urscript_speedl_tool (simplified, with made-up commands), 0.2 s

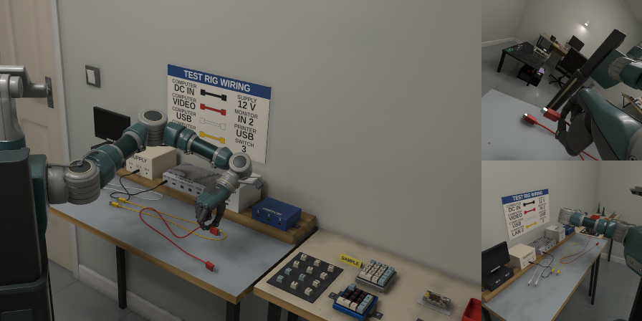R -58 804 1341, -15 96 -22, -71 -26 -66, 0, tips 17 39 106, 19 51 108, 7 45 62, -10 42 56, -22 42 51. Base. Camera 903, 2 39 92, 100 -5 0

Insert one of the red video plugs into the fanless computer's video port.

speedl(in_tool([-0.019, 0.005, -0.007, 0.01, 0.02, 0.01]), a=5)
rq_move(254)
set_thumb([0.000, 0.000, 0.000])
set_index([0.000, 0.000, 0.000])
set_middle([0.000, 0.000, 0.000])
set_ring([0.000, 0.000, 0.000])
set_little([0.000, 0.000, 0.000])
set_base([0.172, 0.151, 0.01])
